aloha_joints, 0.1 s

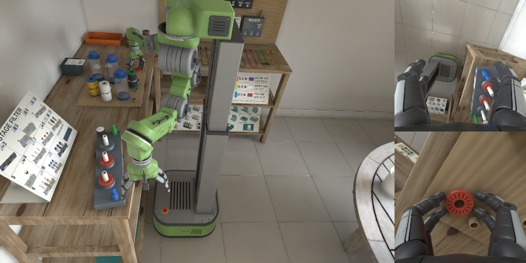R joints 56 30 23 32 32 -102 -65, 385 -644 23, 0 0 -100, 75 66 0, 54, tips 19 -35 147, 18 35 146, -18 35 146, -18 -35 146. L joints 72 -43 96 65 105 165 -136, 180 510 222, 0 0 -100, 98 20 0, 126, tips 18 74 147, 18 -74 147, -18 -74 147, -18 74 147. Torso joints 830. Base. Camera 76 1009 965, -8 -73 -68, -100 4 8
[1.265, -0.748, 1.679, 1.131, 1.830, 2.880, -2.381, 1.00, 0.018, 0.074, 0.147, 0.018, -0.074, 0.147, -0.018, -0.074, 0.147, -0.018, 0.074, 0.147, 0.973, 0.522, 0.398, 0.564, 0.559, -1.789, -1.139, 0.43, 0.019, -0.035, 0.147, 0.018, 0.035, 0.146, -0.018, 0.035, 0.146, -0.018, -0.035, 0.146, 0.830, 0.000, 0.000, 0.000]

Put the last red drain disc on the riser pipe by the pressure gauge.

[1.264, -0.751, 1.682, 1.132, 1.829, 2.881, -2.381, 1.00, 0.018, 0.074, 0.147, 0.018, -0.074, 0.147, -0.018, -0.074, 0.147, -0.018, 0.074, 0.147, 0.972, 0.527, 0.389, 0.559, 0.555, -1.781, -1.141, 0.33, 0.019, -0.027, 0.147, 0.018, 0.030, 0.147, -0.018, 0.030, 0.147, -0.018, -0.031, 0.147, 0.829, 0.000, 0.000, 0.000]
